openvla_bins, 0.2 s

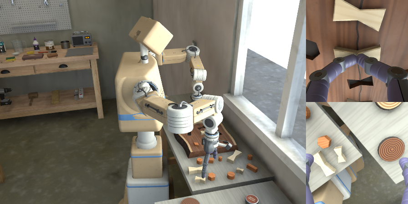R 253 282 1268, 4 89 45, -50 40 -76, 126, tips 0 -74 146, 0 74 147. L 279 112 1829, 4 89 45, 95 -17 26, 0, tips 0 6 144, 0 -6 145. Base. Camera 996, -4 -89 -45

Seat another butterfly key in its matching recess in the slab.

128 128 128 128 128 128 255 128 128 128 128 128 128 132 115 133 128 128 128 77 128 142 129 128 113 130 128 128 128
